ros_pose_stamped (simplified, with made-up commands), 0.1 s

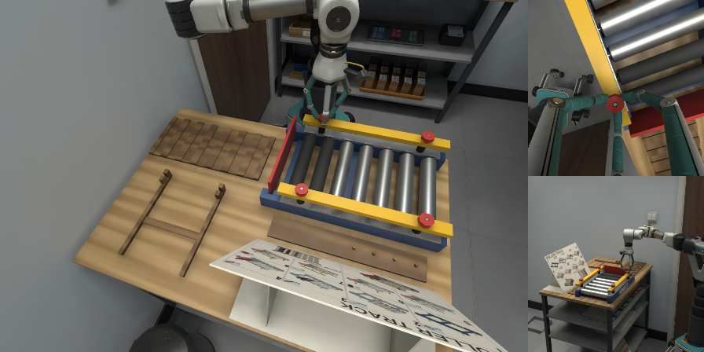R 362 -433 113, 0 0 -100, -35 -94 0, 24, tips 0 -20 198, 17 6 199, -13 12 199. Base. Camera 720 -915 683, -47 33 -82, 65 75 -7
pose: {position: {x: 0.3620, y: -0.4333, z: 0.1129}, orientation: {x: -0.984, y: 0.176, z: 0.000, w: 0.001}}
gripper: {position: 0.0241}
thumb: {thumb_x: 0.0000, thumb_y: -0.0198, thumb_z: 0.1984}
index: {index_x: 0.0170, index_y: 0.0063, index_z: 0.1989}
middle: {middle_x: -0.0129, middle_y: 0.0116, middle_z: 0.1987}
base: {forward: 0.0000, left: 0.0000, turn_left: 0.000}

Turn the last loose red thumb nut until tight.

pose: {position: {x: 0.3616, y: -0.4325, z: 0.1133}, orientation: {x: -0.985, y: 0.175, z: 0.001, w: 0.002}}
gripper: {position: 0.0090}
thumb: {thumb_x: 0.0005, thumb_y: -0.0079, thumb_z: 0.1950}
index: {index_x: -0.0001, index_y: 0.0009, index_z: 0.1929}
middle: {middle_x: -0.0036, middle_y: -0.0041, middle_z: 0.1932}
base: {forward: 0.0001, left: 0.0000, turn_left: 0.000}
